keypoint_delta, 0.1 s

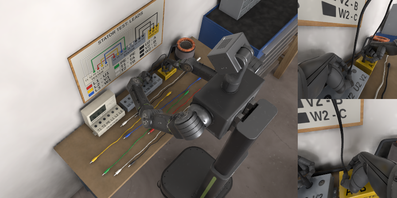R 93 1474 1139, -69 69 -22, -30 0 95, 3, tips 15 27 91, 16 47 91, 5 38 53, -8 36 47, -18 35 42. L 25 1474 1066, 70 69 20, 27 0 -96, 2, tips 15 -28 91, 16 -48 91, 5 -38 53, -9 -37 47, -18 -35 43. Base. Camera 2383, 0 85 53, 100 -1 0

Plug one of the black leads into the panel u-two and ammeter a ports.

R499511500499501503502502494t503525482i504479484m500500500r500500500l501499501 L501508501499501503501501494t502477484i505522483m500500500r500501499l500500500 B500500500
